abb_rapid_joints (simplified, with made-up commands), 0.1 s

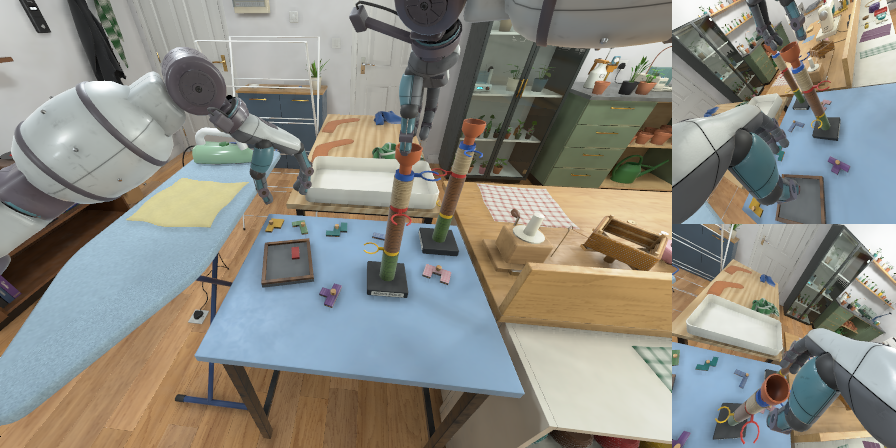R joints 148 23 -103 98 -100 81 -95, 768 42 1202, -1 0 -100, 99 -17 -1, 77, tips 21 9 153, 34 107 155, 9 107 155. L joints 85 63 -37 116 81 -80 9, 672 290 1089, -1 0 -100, -81 58 1, 58, tips 22 -19 153, 33 -98 154, 9 -97 154. Torso joints 423. Head 18 38. Camera 224 27 1389, 75 24 -61, 31 -95 0
T_ROB_R: MoveAbsJ [147.9,22.9,-103.1,97.6,-99.8,81.1,-95.4], v10, fine, tool0;
T_ROB_R: g_MoveTo 76.7;
T_ROB_R: Set_thumb [21.2,9.5,153.3];
T_ROB_R: Set_index [33.9,106.6,154.9];
T_ROB_R: Set_middle [9.1,106.6,154.7];
T_ROB_L: MoveAbsJ [84.9,63.4,-36.9,116.0,80.8,-80.1,8.6], v10, fine, tool0;
T_ROB_L: g_MoveTo 57.9;
T_ROB_L: Set_thumb [21.7,-18.9,153.0];
T_ROB_L: Set_index [33.5,-97.6,154.5];
T_ROB_L: Set_middle [8.8,-96.9,154.3];
Set_torso [423.1];
Set_head [17.8,37.8];

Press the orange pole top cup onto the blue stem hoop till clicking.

T_ROB_R: MoveAbsJ [150.4,24.9,-101.8,101.5,-97.8,83.3,-94.2], v200, fine, tool0;
T_ROB_R: g_MoveTo 89.4;
T_ROB_R: Set_thumb [21.2,3.7,153.4];
T_ROB_R: Set_index [33.9,112.7,154.8];
T_ROB_R: Set_middle [9.1,112.3,154.9];
T_ROB_L: MoveAbsJ [85.0,63.4,-36.9,116.1,80.8,-80.1,8.7], v10, fine, tool0;
T_ROB_L: Set_thumb [21.7,-18.8,153.0];
T_ROB_L: Set_index [33.4,-97.4,154.5];
T_ROB_L: Set_middle [8.7,-97.0,154.3];
